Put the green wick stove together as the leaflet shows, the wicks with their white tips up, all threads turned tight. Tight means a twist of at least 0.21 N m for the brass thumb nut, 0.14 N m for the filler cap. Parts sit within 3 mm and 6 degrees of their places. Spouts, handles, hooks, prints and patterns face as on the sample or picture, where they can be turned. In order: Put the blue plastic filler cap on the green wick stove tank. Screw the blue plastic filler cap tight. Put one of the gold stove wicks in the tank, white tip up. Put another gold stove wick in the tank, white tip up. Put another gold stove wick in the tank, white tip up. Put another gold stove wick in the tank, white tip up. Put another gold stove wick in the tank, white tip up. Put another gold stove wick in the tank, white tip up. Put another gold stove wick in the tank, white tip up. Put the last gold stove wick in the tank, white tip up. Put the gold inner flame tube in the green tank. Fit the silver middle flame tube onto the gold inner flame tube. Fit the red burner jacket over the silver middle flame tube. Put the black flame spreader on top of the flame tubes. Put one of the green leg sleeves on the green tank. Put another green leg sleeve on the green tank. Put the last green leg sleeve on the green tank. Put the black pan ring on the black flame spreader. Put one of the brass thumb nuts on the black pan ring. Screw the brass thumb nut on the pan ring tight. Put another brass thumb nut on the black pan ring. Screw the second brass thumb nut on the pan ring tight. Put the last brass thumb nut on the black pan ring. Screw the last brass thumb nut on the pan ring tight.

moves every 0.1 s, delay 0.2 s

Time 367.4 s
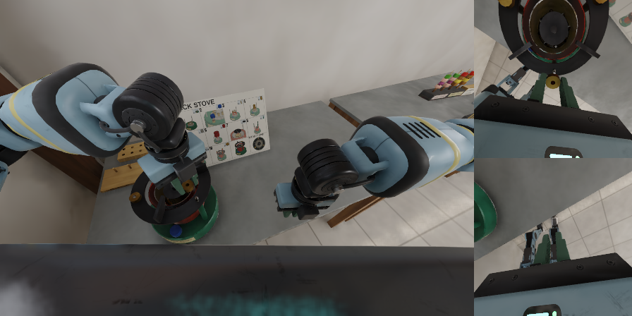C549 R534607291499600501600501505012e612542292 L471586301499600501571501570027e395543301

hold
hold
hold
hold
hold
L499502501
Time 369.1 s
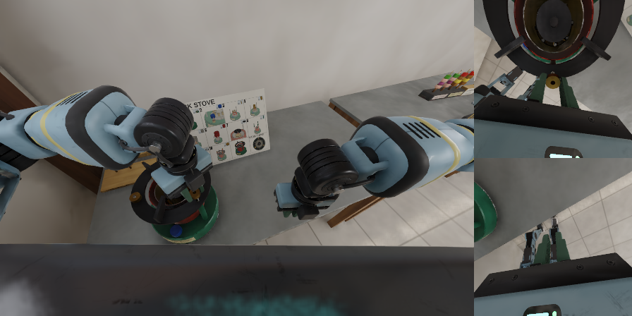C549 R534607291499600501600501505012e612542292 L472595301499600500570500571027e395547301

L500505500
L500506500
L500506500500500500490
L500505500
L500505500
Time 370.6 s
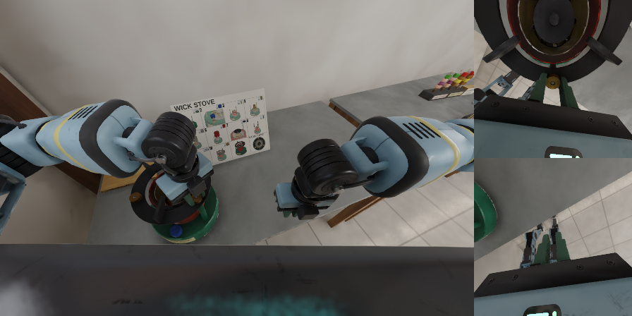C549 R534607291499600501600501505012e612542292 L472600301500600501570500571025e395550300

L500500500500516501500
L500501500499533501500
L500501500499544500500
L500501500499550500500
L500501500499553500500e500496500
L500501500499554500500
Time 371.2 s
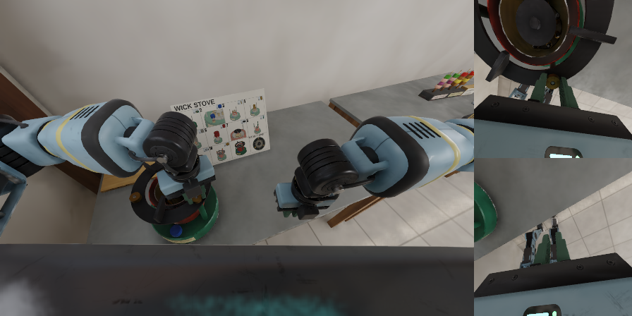C549 R534607291499600501600501505012e612542292 L472600301499600501593501537025e395550300

L499501500499554500500
L499501500499554500500
L499501500499554500500e499497501
L499501500499554500500
L498501500500554499500
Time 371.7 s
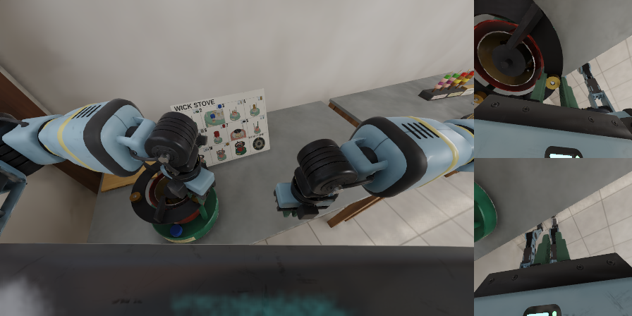C549 R534607291499600501600501505012e612542292 L472601301499600500580501441025e395550301

L498501500500554499500
L498501500499554500500e499497499
L498501500499554500500
L498501501499554500500
L498501501499554500500
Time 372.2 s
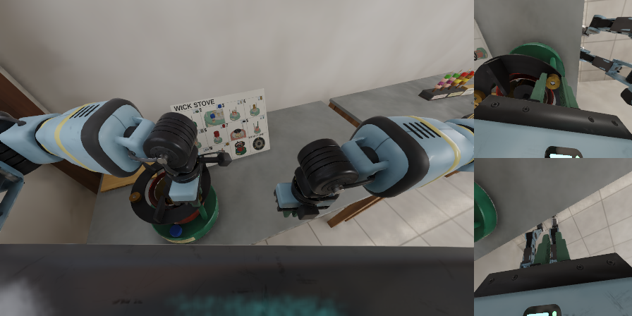C549 R534607291499600501600501505012e612542292 L472601301499600500491500400025e395548301

L498501501500554500500e499497500
L498501501500554500500
L498501501500554500500
L498501502500554500500
L498501502500554500500e499497500
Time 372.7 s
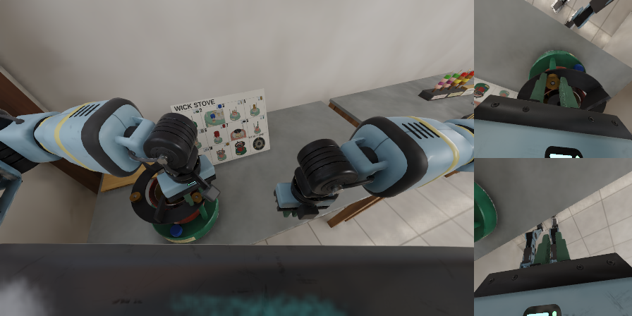C549 R534607291499600501600501505012e612542292 L472601300499600500410500456025e395547301

L498501502500554500500
L499501502499554500500
L499501502499553500500
L499501502500554500500e499497499
L499501502500550499500
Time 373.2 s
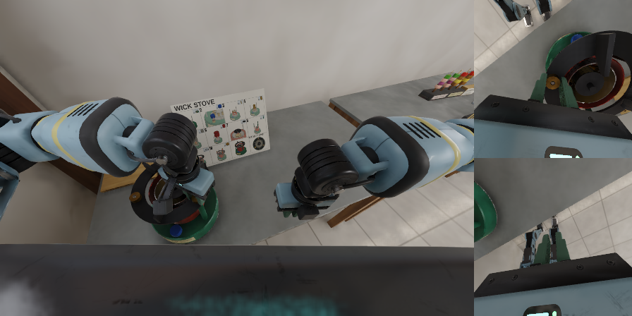C549 R534607291499600501600501505012e612542292 L472601300499600500415499553025e395547301

L499501502500531499500
L500501501500511500500
L500501501500502500500
hold
hold
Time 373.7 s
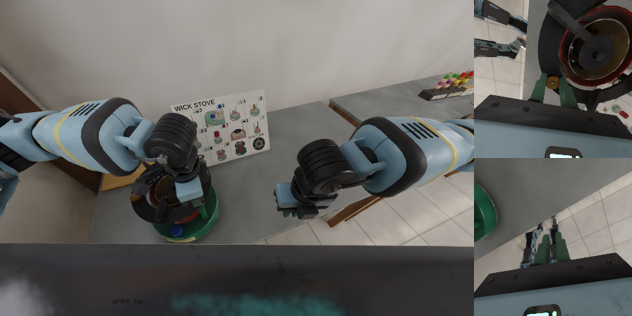C549 R534608292499600501600501505012e612542292 L472601301499600500468499595025e395546301

L500500501500497500510
L500500500500491500500
L500500500500473500500
L500500500501455500500
L500500500501447500500e500499501
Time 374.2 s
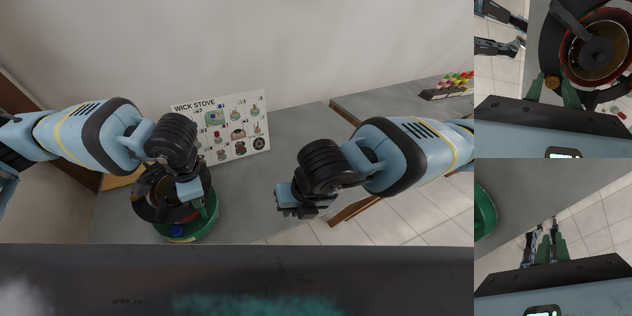C549 R534607291499600501600501505012e612542292 L472601301499600500463499593035e395547301

L500500500500446500500
L500500500500445500500
L501499500500445500500
L500500500500445500500
L500500500500445501500e501499500
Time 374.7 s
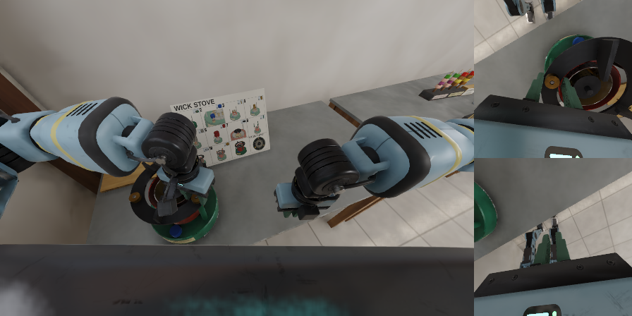C549 R534607291499600501600501505012e612542292 L472600300499600500403499524035e395547300

L500500500500445501500
L500500500501445500500
L500501500501445500500
L500500500500445500500
L500500500500445500500e500499500
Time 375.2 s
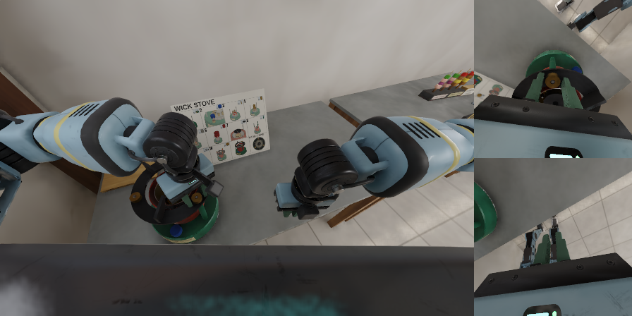C549 R534607291499600501600501505012e612542292 L472601301499600500430500429035e395548300

L500500500500445501500
L500500500500445501500
L500500500501445500500
L500500500501444500500
L500500500500445500500e500500500
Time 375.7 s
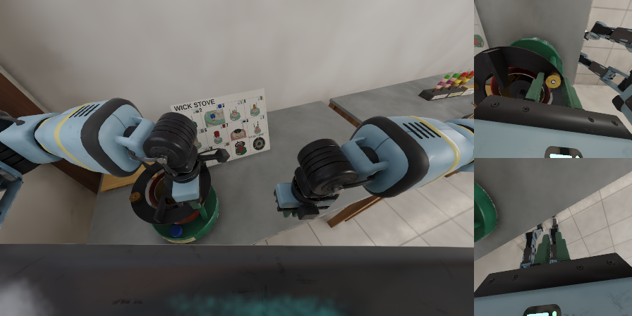C549 R534607291499600501600501505012e612542292 L472601300499600500526500403035e395548301

L500500500500445501500
L500500500500445501500
L500500500501445500500
L500500500501445500500
L500500500500445500500e500500500
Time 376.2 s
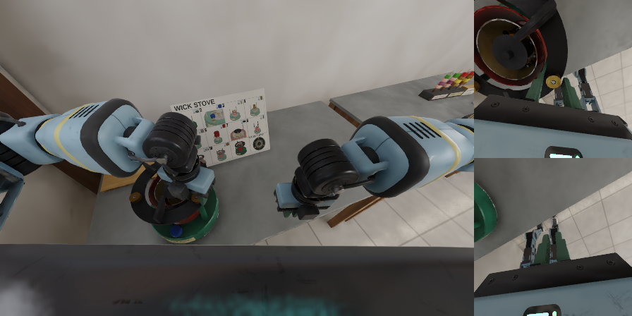C549 R534607291499600501600501505012e612542292 L472600300499600500596501473035e395549300

L500500500500445501500
L500500500500445501500
L500500500500449500500
L500500500500468500500
L500500500500488500500
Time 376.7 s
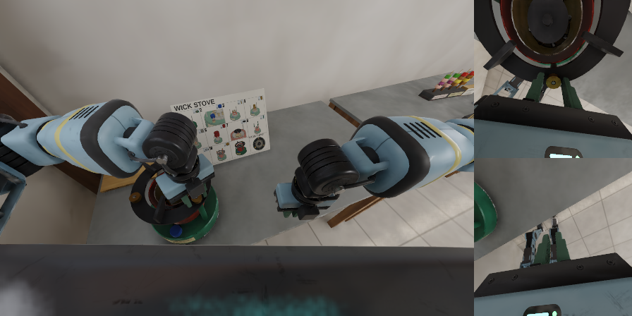C549 R534607291499600501600501505012e612542292 L472600300499600500572501570035e395550300

hold
hold
L500501500500503500484
L500501500500509500500
L500501499500526500500
